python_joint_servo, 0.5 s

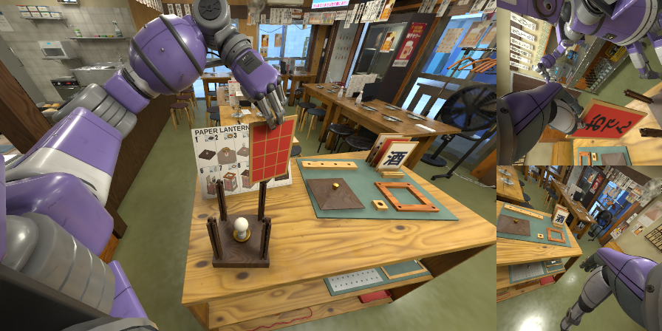R joints 84 88 -37 121 -97 82 -148, 421 -361 354, 0 0 -100, 100 0 0, 96, tips 15 -12 123, 21 106 124, 4 106 125, -13 107 122. L joints 111 69 -60 96 134 -88 -88, 437 241 413, 41 -29 -86, 47 88 -7, 0, tips 15 -43 124, 24 -54 125, 7 -55 124, -10 -43 56. Torso joints 472. Base. Head 40 37. Camera 132 56 555, 61 51 -60, 65 -76 0
right.servo_j([1.473, 1.540, -0.646, 2.111, -1.690, 1.427, -2.576])
right.gripper.move(0.096)
right.move_thumb(0.015, -0.012, 0.123)
right.move_index(0.021, 0.106, 0.124)
right.move_middle(0.004, 0.106, 0.125)
right.move_ring(-0.013, 0.107, 0.122)
left.servo_j([1.940, 1.211, -1.050, 1.683, 2.344, -1.544, -1.540])
left.gripper.move(0.000)
left.move_thumb(0.015, -0.043, 0.124)
left.move_index(0.024, -0.054, 0.125)
left.move_middle(0.007, -0.055, 0.124)
left.move_ring(-0.010, -0.043, 0.056)
torso.move(0.472)
base.move(0.000, 0.000, 0.000)
head.move(0.702, 0.648)

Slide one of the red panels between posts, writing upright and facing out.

right.servo_j([1.473, 1.539, -0.645, 2.111, -1.690, 1.429, -2.576])
left.servo_j([1.953, 1.180, -0.988, 1.432, 2.466, -1.974, -1.819])
left.move_thumb(0.022, -0.088, 0.093)
left.move_index(0.017, -0.029, 0.111)
left.move_middle(0.004, -0.031, 0.108)
head.move(0.703, 0.647)
